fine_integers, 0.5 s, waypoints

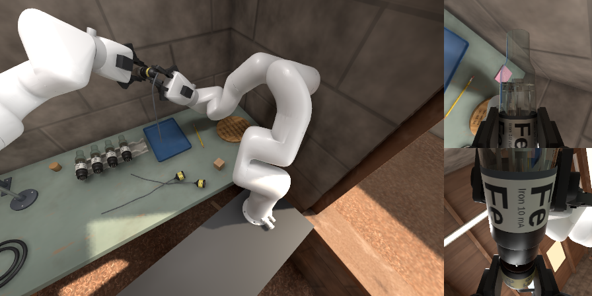R 504 -230 347, -3 63 78, -29 74 -61, 31. L 576 -195 347, 35 -66 -67, 33 -58 74, 37. Camera -44 -48 650, 48 -40 -78, -64 -77 0
50389,-23017,34656,-6780,707,2945,3091,57647,-19527,34660,22370,5874,2402,3695

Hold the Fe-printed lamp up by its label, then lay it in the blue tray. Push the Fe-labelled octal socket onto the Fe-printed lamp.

52152,-23125,33815,-6857,997,2764,34,56070,-20684,35492,22301,5639,2178,2732
